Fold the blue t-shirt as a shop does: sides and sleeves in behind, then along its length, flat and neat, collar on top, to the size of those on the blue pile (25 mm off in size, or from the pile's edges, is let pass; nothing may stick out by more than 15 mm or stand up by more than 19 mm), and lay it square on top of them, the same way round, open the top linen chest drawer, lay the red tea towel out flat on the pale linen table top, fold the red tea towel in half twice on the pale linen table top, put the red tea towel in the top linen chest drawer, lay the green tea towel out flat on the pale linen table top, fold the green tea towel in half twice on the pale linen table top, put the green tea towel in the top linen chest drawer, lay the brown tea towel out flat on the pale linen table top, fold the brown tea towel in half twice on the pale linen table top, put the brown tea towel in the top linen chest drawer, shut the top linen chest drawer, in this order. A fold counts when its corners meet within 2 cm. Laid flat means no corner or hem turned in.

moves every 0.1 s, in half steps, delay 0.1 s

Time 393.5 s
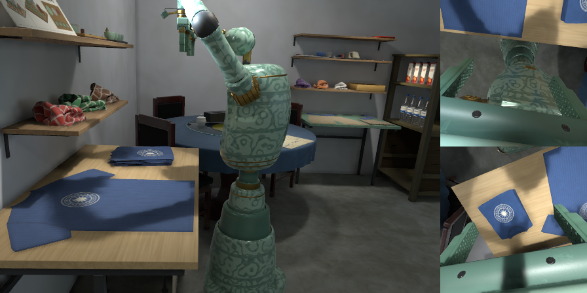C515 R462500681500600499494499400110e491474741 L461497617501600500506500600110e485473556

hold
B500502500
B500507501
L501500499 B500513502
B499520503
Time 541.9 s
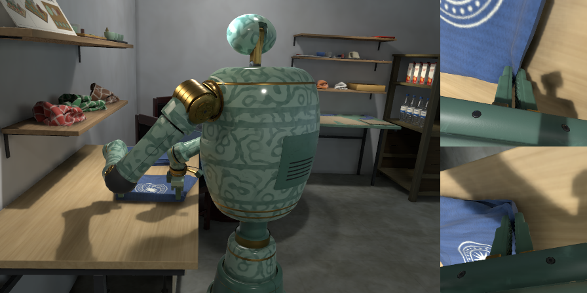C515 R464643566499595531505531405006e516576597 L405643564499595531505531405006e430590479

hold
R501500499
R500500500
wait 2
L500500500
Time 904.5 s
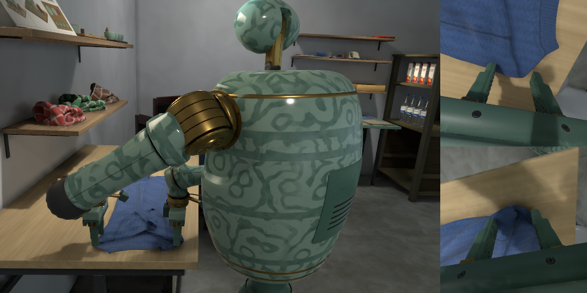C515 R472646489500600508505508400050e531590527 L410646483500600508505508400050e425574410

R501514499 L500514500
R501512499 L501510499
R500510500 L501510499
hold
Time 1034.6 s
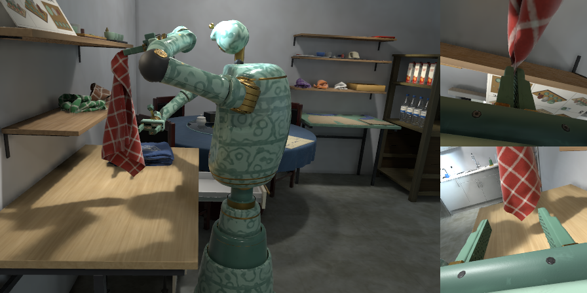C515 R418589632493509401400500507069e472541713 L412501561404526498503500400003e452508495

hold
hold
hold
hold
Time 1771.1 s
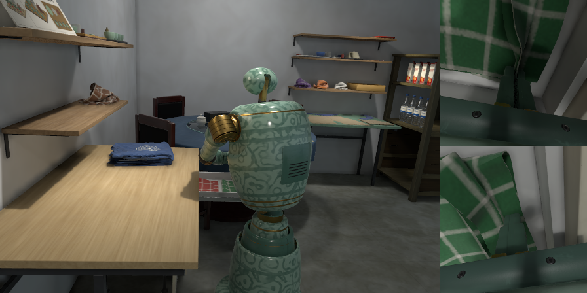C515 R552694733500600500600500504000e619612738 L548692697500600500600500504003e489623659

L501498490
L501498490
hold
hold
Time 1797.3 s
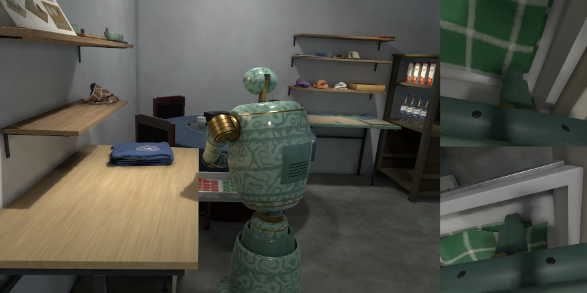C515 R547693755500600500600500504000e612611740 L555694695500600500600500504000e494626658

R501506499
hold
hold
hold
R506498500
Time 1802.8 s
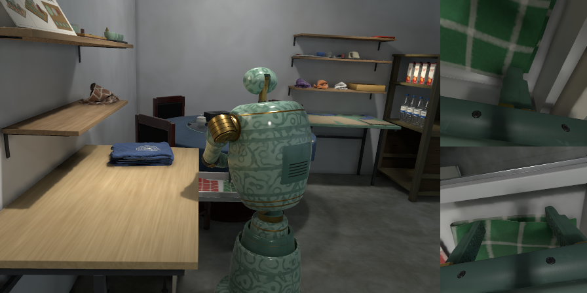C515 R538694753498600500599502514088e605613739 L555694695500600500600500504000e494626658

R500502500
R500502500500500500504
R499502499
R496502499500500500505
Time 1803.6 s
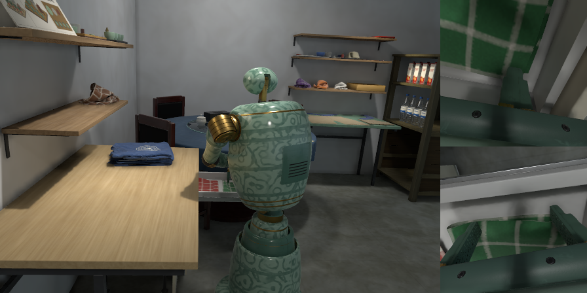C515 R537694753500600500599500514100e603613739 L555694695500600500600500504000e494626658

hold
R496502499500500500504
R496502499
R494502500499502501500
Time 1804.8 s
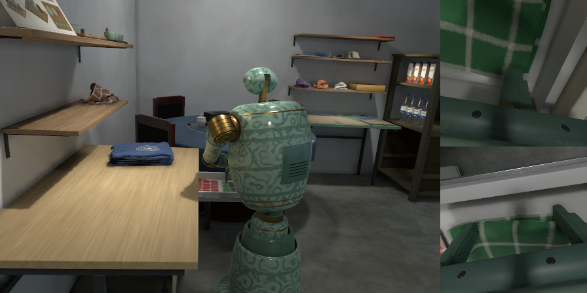C515 R536694753500600500599500513108e602613740 L555693695500600500600500504000e494626658

R501476499 L499476499500500500525
R500470497500502500500 L497470500
R500466497500504500500 L492464503500500500535
R501456496500506500500 L482454505
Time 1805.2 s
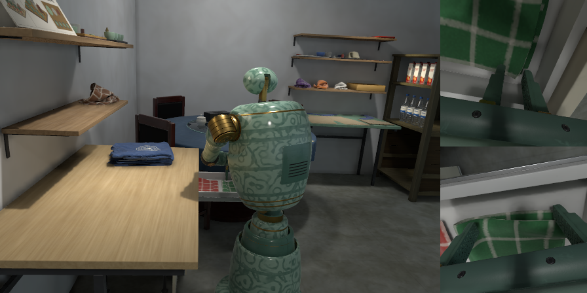C515 R536689753499600500599501512108e604610741 L554688695500600500600500504039e491623659

R503444494499508499500 L475446506500500500525
R501434493499506499500 L468438511
R500428492500506500500 L461432512499500501524
R501418490500506500500 L455424512
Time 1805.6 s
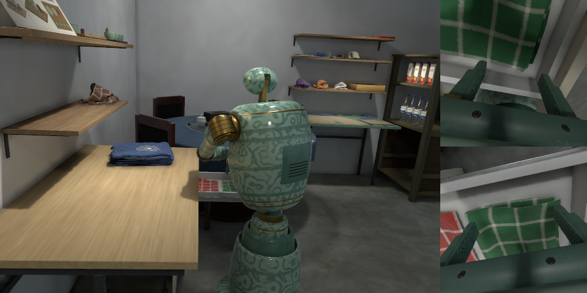C515 R536677752499600500600501507108e606604744 L548676697500600500600500504089e483616662

R503418489499506499500 L454422514e456456511
R501446493 L470448508500500500500
L489480503
hold
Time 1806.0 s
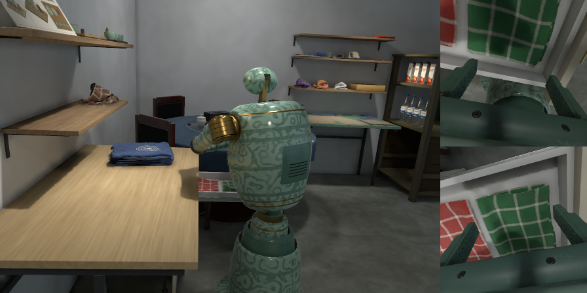C515 R536663750500600500600500504108e608598746 L540663699500600501600500504100e477610664

hold
hold
hold
L527516504500500497467
L552532506500500494460
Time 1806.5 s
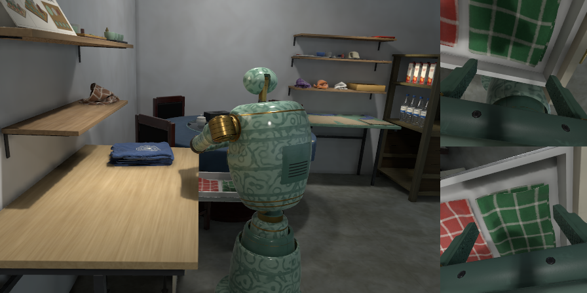C515 R536664750500600500600500504108e607598746 L541664699500600500600500504099e479611664

L562540507500500494460
L554540507501500493460
L543538505501500493460
R500498500 L534538502501500493481
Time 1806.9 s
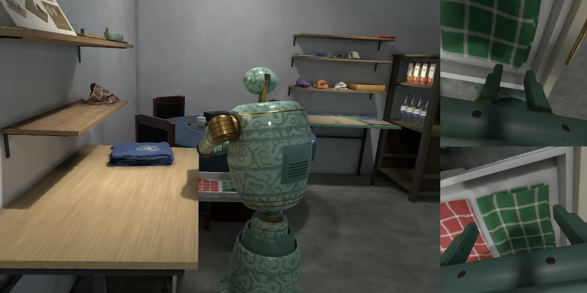C515 R536664750500600500600500504108e607598746 L552672701505600500600495504005e489617663

L526538502
L516538501
L511538500
L508538500
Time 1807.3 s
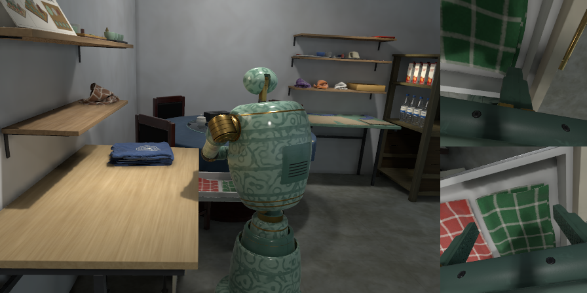C515 R536664750500600500600500504108e607598746 L557680701507600500600493504000e494621661

L506538500
L504536498
L503522500
hold
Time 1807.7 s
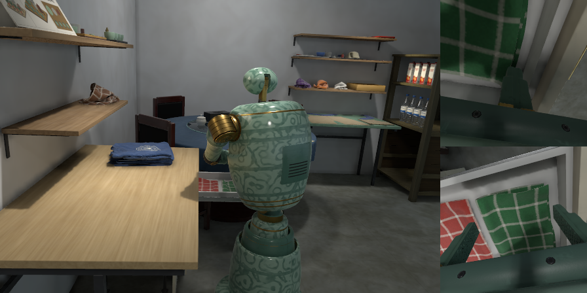C515 R536664750500600500600500504108e607598746 L558688701507600500600493504000e496624660

hold
hold
L504512496
L508524494
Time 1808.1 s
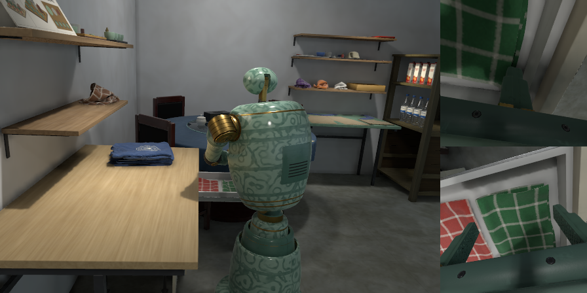C515 R536664750500600500600500504108e607598746 L559690701507600500600493504000e497624659

L508524494
L503516497
L501512499
L500508500
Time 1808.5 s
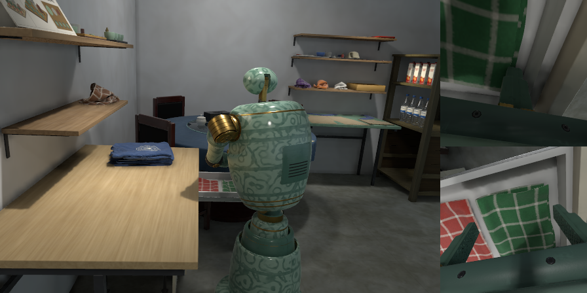C515 R536664750500600500600500504108e607598746 L560694700507600500600493504000e499626658

L499506499
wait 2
L498506496
L498506493
L498506490
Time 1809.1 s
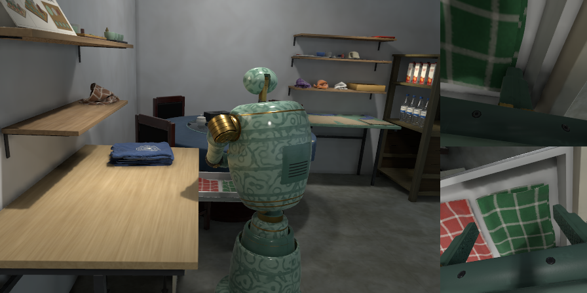C515 R536664750500600500600500504108e607598746 L560694700507600500600493504000e498626658

L498506490
L497506489
L498504490
L498494493
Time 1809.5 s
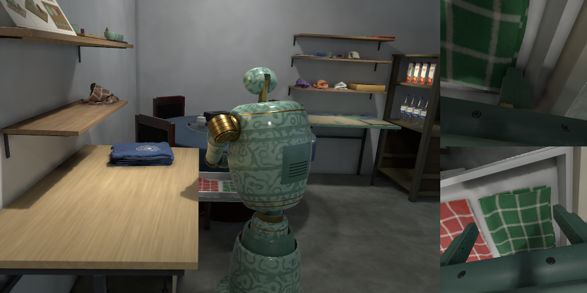C515 R536664750500600500600500504108e607598746 L559694698507600500600493504000e497627658

L498484496500500500500
L500474500
L499468501500500500520
L489454506499500504500
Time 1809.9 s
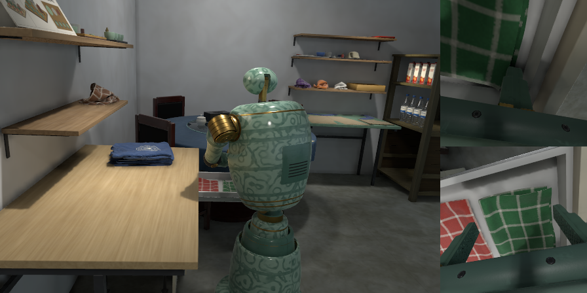C515 R536663750500600500600500504108e607598746 L559689698507600501600493504002e496625659

L475438512499500507538
L471428516499500510500
L475430515500500508500
L483458509500500506500
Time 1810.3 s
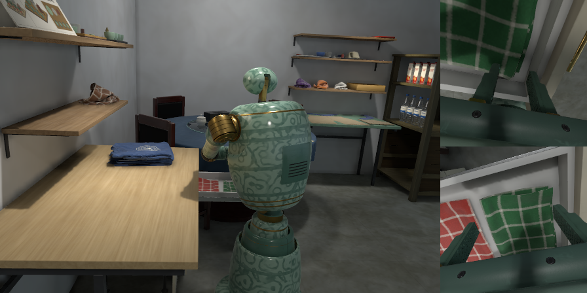C515 R536663750500600500600500504108e607598746 L554676701501600500600499504040e492618663

hold
hold
hold
R507480490504500498495 L490466496501504501503
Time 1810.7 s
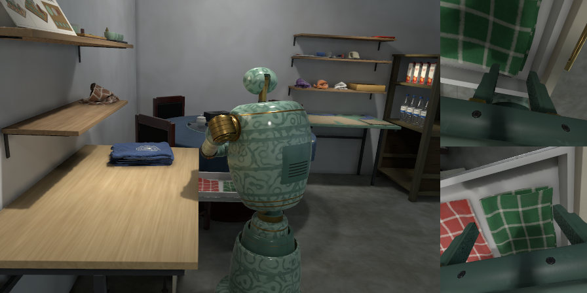C515 R536664750500600500600500504108e607598746 L553674702500600500600500504040e491616664

R512460481507500498489 L480432492504506504507
R515450478508500500500 L471420489504508504500
R516452480508500500493 L470426488504508504503
R518454481507500498500 L466432490504508504500e463456509
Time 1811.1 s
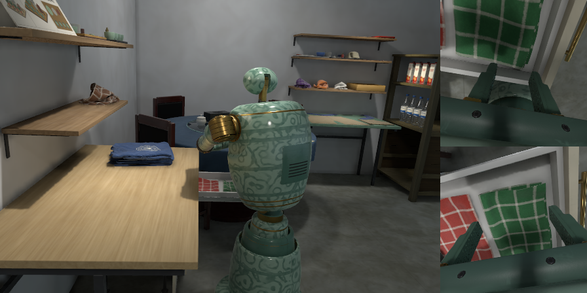C515 R539654746500600506600500504090e611593747 L547659700498600504600502499050e483607667

R519454480507500498496 L464436491504510507500e465456508
R524454481511502500500 L462442491506512508500e466454507
R525454482514506500496 L459448491507516513504e466452507
R526454484517506500500 L454450490510518515500e465452502
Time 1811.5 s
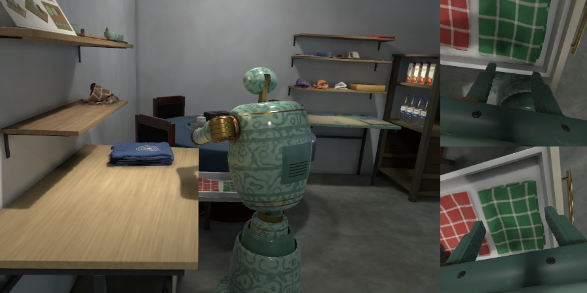C515 R543645743500599514600500502082e614587748 L539647698493599509599508490054e476598668

R526456484517506500496 L450452489510518515500
R529456484517506500500 L447454489510518515500
R531458485517506500496 L446458490510520515504
R534458485517506500500 L443462490510520515500
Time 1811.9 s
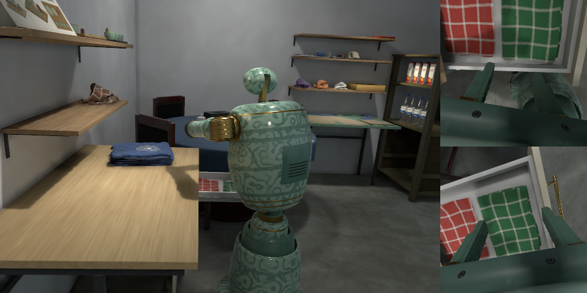C515 R549635740500596527600500498074e617580748 L529638696484597519595520478058e468589667

R536458485518506498496 L440464490509518514500e456474477
R538456486518506498500 L439470489509518514500e453482472
R536460488516504498500 L440476490510516512500e455486471
R525476491510504498500 L460484493507510510500e471490481
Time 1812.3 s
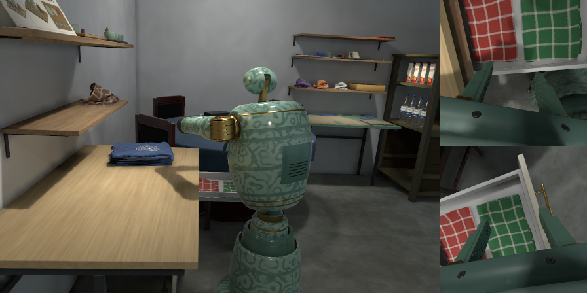C515 R557626737501592539600501494070e621573748 L516631694479593529589531467058e458584661

R508492497 L486494498502504504503
hold
hold
hold
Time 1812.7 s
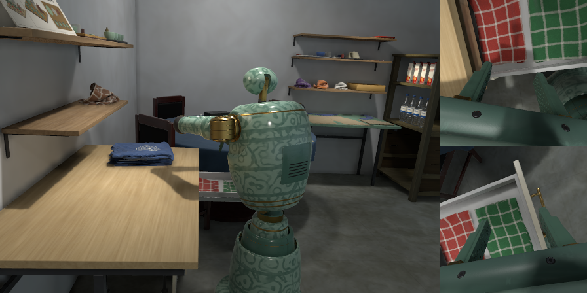C515 R558625736502591540600500493070e621572748 L514631694478593530588532466061e456584660

hold
R501496499 L501496499e501482501
R501486499501500501500e504482496 L501486499e500444500
R501472499e505466491 L501472499501500501500e503414494
R500460497e505454489 L503460497e507402487
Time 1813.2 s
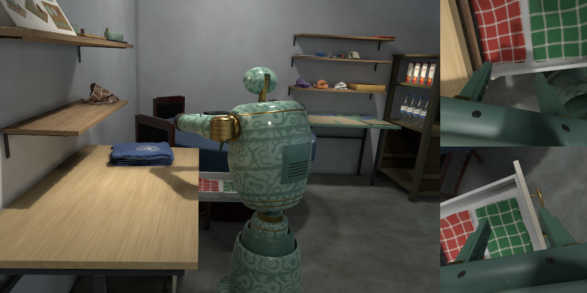C515 R558623737502591541600501493070e621568747 L514629694477593530588533466061e457574660

R500452497e507446487 L503450497e508396483
R500444497e507442487 L501444499e509396481
R501442499e508442486 L499444499e509404481
R501450499e507448487 L499450499e509420481
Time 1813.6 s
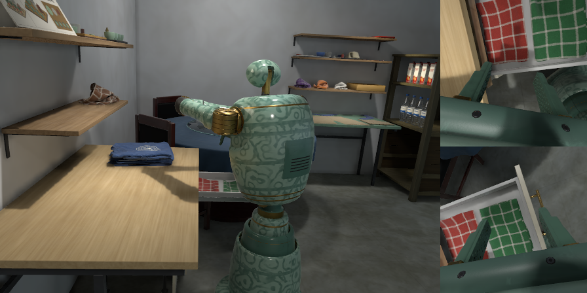C515 R558613736502591541600501493070e622556744 L514618694477592530588533466061e459552657

R501452499e507450487 L501452499e509428481
R500454500e505450489 L500452500e509432484
R500458500e504456490 L501458499e508442486
R499460499e504458490 L500460500e508444486
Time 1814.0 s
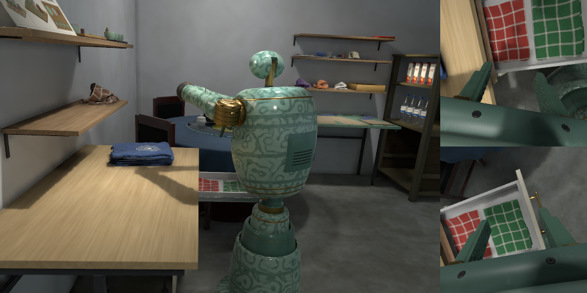C515 R558603736502591541600501493070e624546741 L514608694477592530588533466061e461538653

R499456499e504454490 L500456500e511438486
R501454499e504452490 L501452499e511434486
R501458499e505458491 L501458499e510444487
R500460500e503458491 L500460500e508446488
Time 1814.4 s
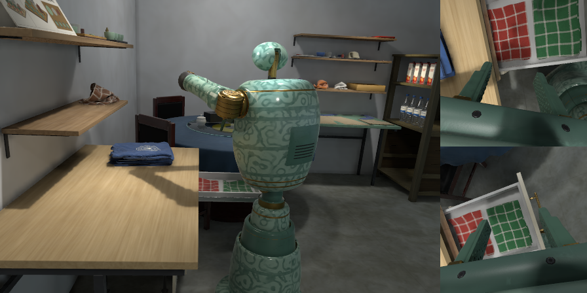C515 R558594736502591541600501493070e624536739 L514599694477592530588533466061e463525650

R499460501e503458491 L499462501e508444488
R500460500e503458491 L500460500e511442488
R500462497e503460491 L501462499e510444490
R500472500e501466493 L500472497e510450493
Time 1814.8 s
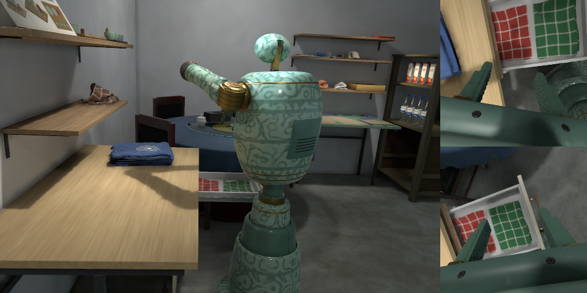C515 R558585736502591541600501493070e625527738 L514591694477593530588533466061e466513648

R499486501e501480496 L500486500e510462496
Le504484498
hold
hold
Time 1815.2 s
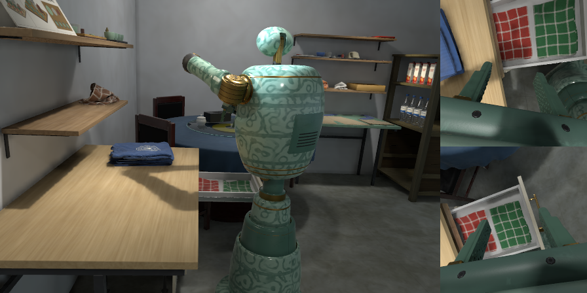C515 R558583736502591541600501493070e625525737 L514588694477593530588533466061e467509648

hold
hold
B500500502
B502501507
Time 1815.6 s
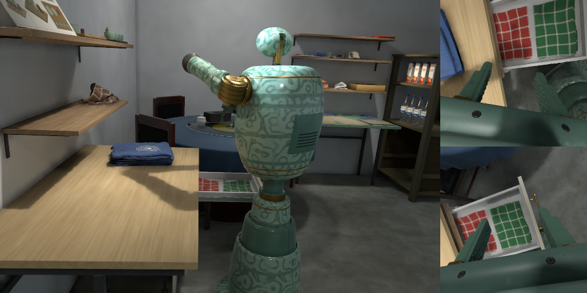C515 R558583736502591541600501493070e625525737 L514588694477593530588533466061e467508648

B504502515
B505502524
B507502532
B509503540
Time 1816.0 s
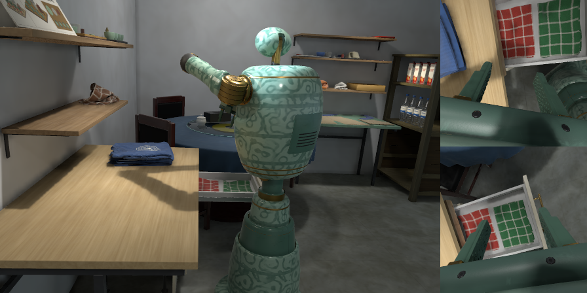C515 R550583737500591541600501498070e615525742 L508588692475593529590533471061e463508642

B510505548
B511505554
B513506561
B514506567
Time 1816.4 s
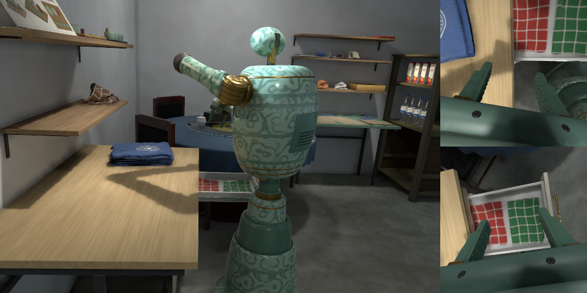C515 R528583735494591541599501513070e589525750 L493588684471593525593533484061e456508628

B515507572
B516508576
B517508579
B518508581
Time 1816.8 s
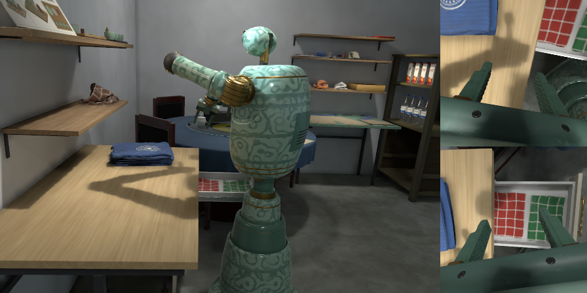C515 R497583727485591538594501534070e552525754 L474588670467593518594533504061e449508606

B518508584
B518508585
B518508586
B518509584
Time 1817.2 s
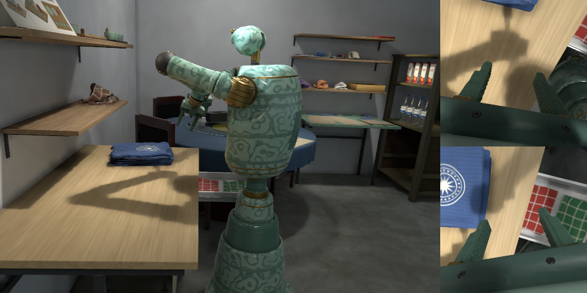C515 R464583709476591533583501556070e510525750 L455588648463593509590533528061e447508580

B517509582
L501498499 B517508581
B516507577
B516507573
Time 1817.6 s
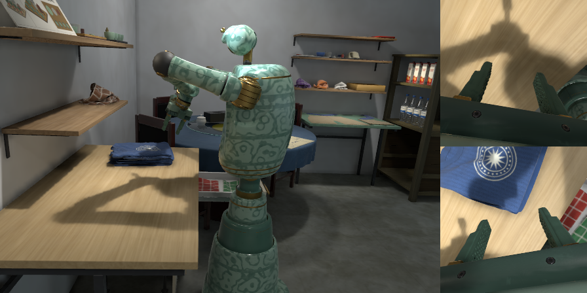C515 R437583684469591527567501574070e473525736 L443588623462593500581533548061e452508556

B515507569
B513506562
B512505556
R504498501 B511504550
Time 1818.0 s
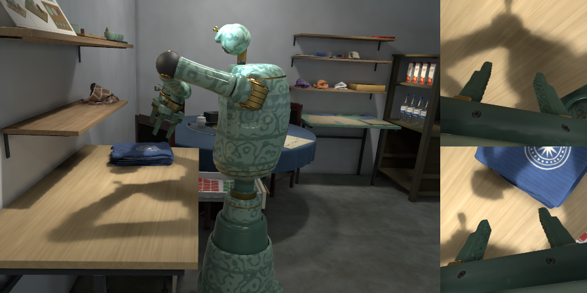C515 R420583660464591520551501586070e447525718 L438588602463593493570533563061e459508538

B509504543
B507503534
B506502526
B504502518
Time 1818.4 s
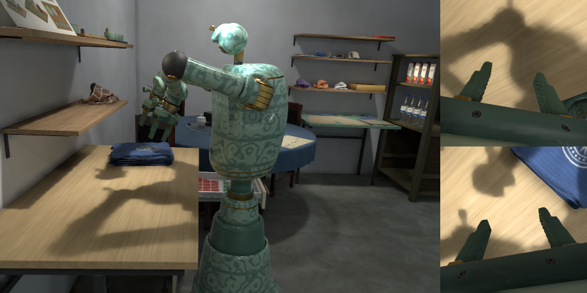C515 R412583644462591516541501591070e433525707 L437588588464593489562533571061e465508528

B502501510
hold
hold
hold
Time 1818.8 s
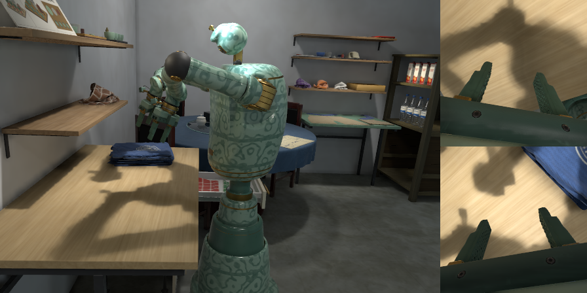C515 R411583641462591515538501592070e431525704 L437588585464593488560533573061e466508527

hold
hold
R488484533503502508500 L494496492497504503500
R473466569506504517500 L488494486495510509500
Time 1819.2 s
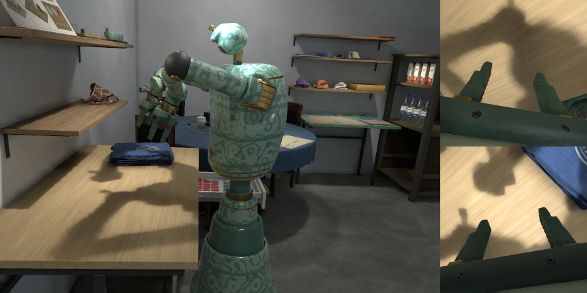C515 R411583641461591515538501592070e432525706 L437588585464592488560533572061e466508526

R468458586508504521500 L484492485493512510500
R468460583509504520500 L483492483493512510500
R464458579509504520500 L483494481493512510500
R462458577510504521500 L484494482495512511500
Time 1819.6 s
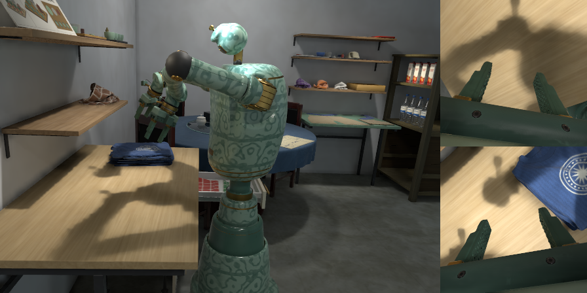C515 R404574659449584521541502591070e443525720 L433587582457589487564541565061e467508523

R464458576510506521500 L484492485496512510500
R464458576508506521500 L483492483495512509500
R461456576508504521500 L484494482493512510500
R460456575510504521500 L484494482493510510500
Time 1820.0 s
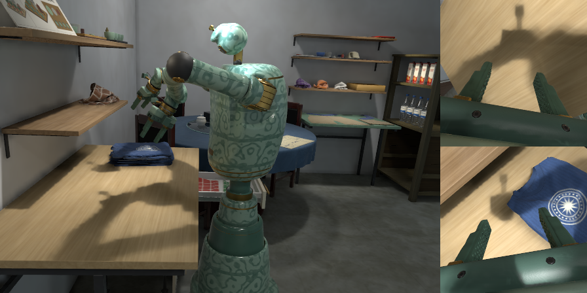C515 R396565675439574528543502590070e453527729 L430585578449585488566548558061e469509519

R458456573510504521500 L484492482493510510500
R458458570510504518500 L484492482493512510500
R458456570510506515500 L484492482493512510500
R458456568510506515500 L483492483493512510500
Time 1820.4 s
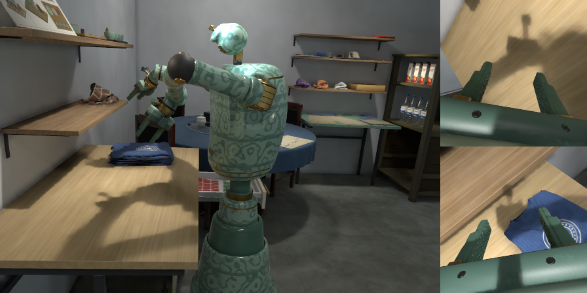C515 R387556690431563535546502589070e461529734 L426584574442581488567555549061e470510516

R455454568509504517500 L483492483493512510500
R454454566509504517500 L484492482496512510500
R454454566512504517500 L485494483496512510500
R452454565512504517500 L484494482493510510500
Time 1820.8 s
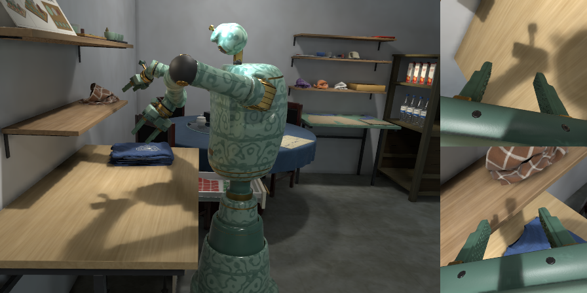C515 R377547705426553541549501587070e465529737 L423583571436576491567562541061e473512511

R449454565510504518500 L483494483493510510500
R452456559509504517500 L484492485495510509500
R471470536 L493494490497508506500
R490488510502502504500
